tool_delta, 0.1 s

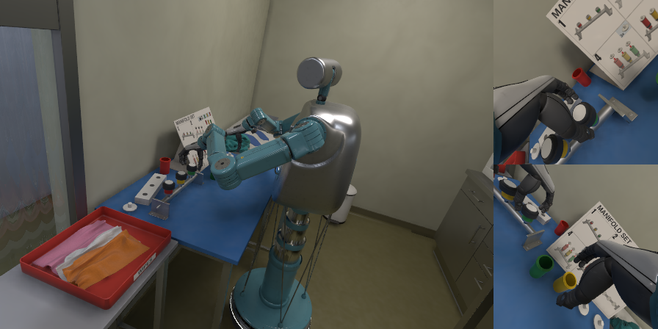R 9 556 1396, -5 100 1, -99 -5 15, 75, tips 15 2 124, 21 92 125, 4 92 125. L -155 600 1215, -2 100 1, 90 2 -44, 68, tips 15 -5 125, 21 -88 126, 4 -88 126. Base. Camera 724, 7 41 91, 98 -17 0

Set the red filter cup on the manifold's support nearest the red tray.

Rt500500500i500500500m500500500 L501499486500500500499t500500500i500499500m500500500 B500500500
